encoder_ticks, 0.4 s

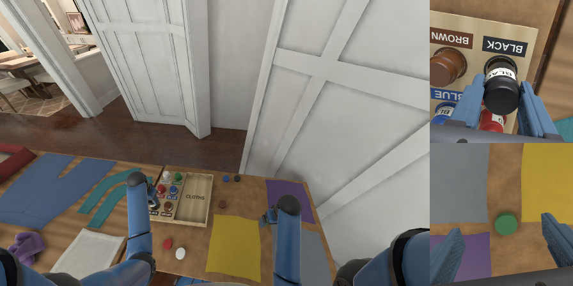R joints 16 -14 128 0 -113 -16, 337 -286 117, 0 0 -100, 0 100 0, 94. L joints 17 8 101 0 -109 -26, 475 328 95, 0 0 -100, 17 98 0, 41. Torso joints 725. Base. Camera 133 -2 874, 71 -3 -71, -4 -100 0
2232,1887,3505,2051,760,1865,94,2236,2136,3200,2052,813,1747,41,725,0,0,2048

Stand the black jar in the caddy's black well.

2232,1887,3505,2050,760,1865,94,2235,2135,3190,2052,827,1748,35,725,0,0,2048
